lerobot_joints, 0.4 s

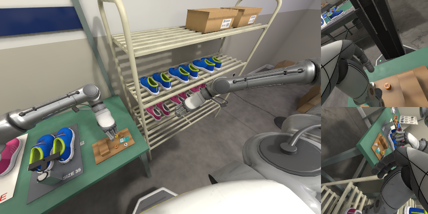R joints 64 102 -82 138 116 -26 -79, 464 -317 156, 44 8 -90, -16 99 1, 70, tips 12 8 134, 25 94 136, 6 94 136, -11 94 131. L joints 68 43 -66 101 119 -94 -84, 497 111 107, -9 8 -99, 92 38 -5, 23, tips 15 -23 122, 17 -78 123, 7 -47 80, -11 -44 71. Torso joints 723. Base. Camera 130 -32 623, 65 -26 -72, -38 -93 0
{"right_j1.pos": 64.3, "right_j2.pos": 102.0, "right_j3.pos": -82.0, "right_j4.pos": 137.7, "right_j5.pos": 115.5, "right_j6.pos": -25.9, "right_j7.pos": -79.0, "right_grip.pos": 67, "right_thumb_x.pos": 11.6, "right_thumb_y.pos": 7.8, "right_thumb_z.pos": 134.0, "right_index_x.pos": 24.7, "right_index_y.pos": 93.7, "right_index_z.pos": 135.7, "right_middle_x.pos": 6.3, "right_middle_y.pos": 94.1, "right_middle_z.pos": 135.5, "right_ring_x.pos": -11.0, "right_ring_y.pos": 94.5, "right_ring_z.pos": 131.5, "left_j1.pos": 67.7, "left_j2.pos": 42.6, "left_j3.pos": -65.8, "left_j4.pos": 101.2, "left_j5.pos": 118.5, "left_j6.pos": -94.2, "left_j7.pos": -83.8, "left_grip.pos": 22, "left_thumb_x.pos": 15.2, "left_thumb_y.pos": -23.2, "left_thumb_z.pos": 122.2, "left_index_x.pos": 17.3, "left_index_y.pos": -77.9, "left_index_z.pos": 123.4, "left_middle_x.pos": 6.8, "left_middle_y.pos": -46.9, "left_middle_z.pos": 80.2, "left_ring_x.pos": -10.7, "left_ring_y.pos": -43.8, "left_ring_z.pos": 71.3, "t1.pos": 722.9, "forward.pos": 0.0, "left.pos": 0.0, "turn_left.pos": 0.0}

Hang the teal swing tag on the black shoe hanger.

{"right_j1.pos": 64.3, "right_j2.pos": 102.0, "right_j3.pos": -82.0, "right_j4.pos": 137.7, "right_j5.pos": 115.5, "right_j6.pos": -25.9, "right_j7.pos": -78.9, "right_grip.pos": 67, "right_thumb_x.pos": 11.7, "right_thumb_y.pos": 7.9, "right_thumb_z.pos": 134.1, "right_index_x.pos": 24.6, "right_index_y.pos": 93.6, "right_index_z.pos": 135.7, "right_middle_x.pos": 6.1, "right_middle_y.pos": 94.1, "right_middle_z.pos": 135.5, "right_ring_x.pos": -11.0, "right_ring_y.pos": 94.3, "right_ring_z.pos": 131.5, "left_j1.pos": 70.3, "left_j2.pos": 29.0, "left_j3.pos": -70.5, "left_j4.pos": 91.3, "left_j5.pos": 113.7, "left_j6.pos": -99.7, "left_j7.pos": -94.6, "left_grip.pos": 22, "left_thumb_x.pos": 15.6, "left_thumb_y.pos": -22.9, "left_thumb_z.pos": 122.3, "left_index_x.pos": 17.3, "left_index_y.pos": -77.9, "left_index_z.pos": 123.4, "left_middle_x.pos": 6.9, "left_middle_y.pos": -46.9, "left_middle_z.pos": 80.3, "left_ring_x.pos": -10.6, "left_ring_y.pos": -43.8, "left_ring_z.pos": 71.4, "t1.pos": 723.0, "forward.pos": 0.0, "left.pos": 0.2, "turn_left.pos": 0.0}
